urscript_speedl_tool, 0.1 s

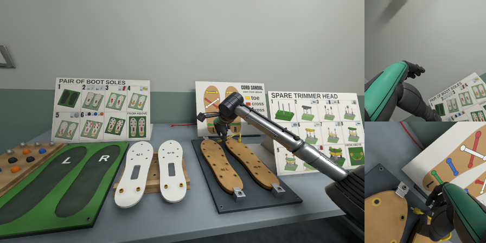R 197 289 492, 29 96 2, -8 1 100, 10, tips 17 29 106, 18 65 107, 7 44 74, -10 40 66, -21 40 59. L -278 -126 203, -11 66 75, 9 76 -65, 96, tips 15 12 123, 21 -106 124, 4 -106 125, -13 -107 122, -28 -104 102. Base. Head -8 6. Camera 327, 2 40 92, 100 -4 0

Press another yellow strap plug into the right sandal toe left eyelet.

speedl(in_tool([-0.008, -0.002, 0.049, 0.01, 0.02, 0.02]), a=5) # right
rq_move(233) # right
set_thumb([0.005, 0.026, -0.011]) # right
set_index([0.004, -0.039, -0.012]) # right
set_middle([0.002, 0.003, -0.016]) # right
set_ring([0.004, 0.000, -0.012]) # right
set_little([0.000, 0.000, 0.000]) # right
speedl(in_tool([0.000, 0.000, 0.000, 0.00, 0.00, 0.00]), a=5) # left
rq_move(0) # left
set_thumb([0.000, 0.000, 0.000]) # left
set_index([0.000, 0.000, 0.000]) # left
set_middle([0.000, 0.000, 0.000]) # left
set_ring([0.000, 0.000, 0.000]) # left
set_little([0.000, 0.000, 0.000]) # left
set_base([0.000, 0.000, 0.00])
set_head([0.00, 0.00])
